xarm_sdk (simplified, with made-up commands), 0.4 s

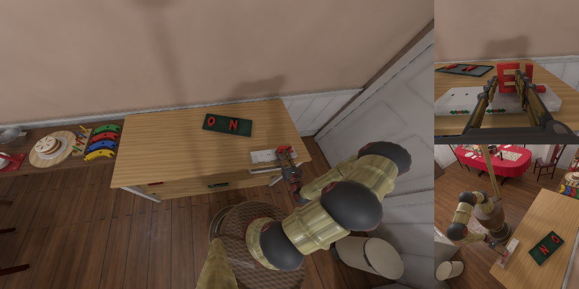R 533 -117 880, 93 35 -9, 35 -94 -1, 43. Base. Camera 42 201 1728, 48 11 -87, 21 -98 0
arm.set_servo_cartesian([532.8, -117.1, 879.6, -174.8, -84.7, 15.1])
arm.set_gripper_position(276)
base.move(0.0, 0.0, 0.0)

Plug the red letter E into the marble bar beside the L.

arm.set_servo_cartesian([532.2, -117.3, 875.1, -174.2, -84.7, 14.5])
arm.set_gripper_position(210)
base.move(-0.1, 0.1, 0.0)
